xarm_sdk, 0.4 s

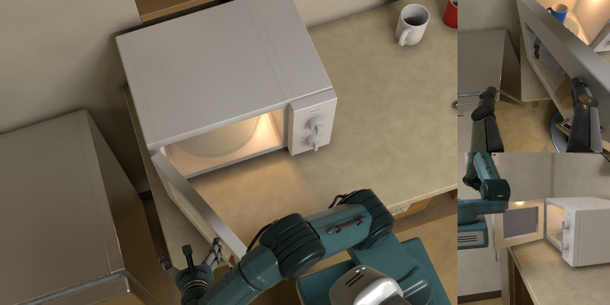R 273 384 242, 76 -4 -65, -6 -100 -1, 106, tips 0 -64 122, 10 61 124, -10 62 123. Camera -104 316 1523, 41 -6 -91, -30 -95 -7
arm.set_servo_cartesian([273.1, 384.2, 242.5, -179.2, -49.8, -3.9])
arm.set_gripper_position(850)
arm.move_thumb(0.0, -63.6, 122.0)
arm.move_index(9.7, 61.4, 123.8)
arm.move_middle(-9.7, 62.4, 123.1)

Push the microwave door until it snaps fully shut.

arm.set_servo_cartesian([325.8, 297.8, 240.5, -180.2, -49.6, -2.3])
arm.move_thumb(0.0, -63.5, 122.1)
arm.move_index(9.7, 62.4, 122.7)
arm.move_middle(-9.7, 62.0, 123.1)
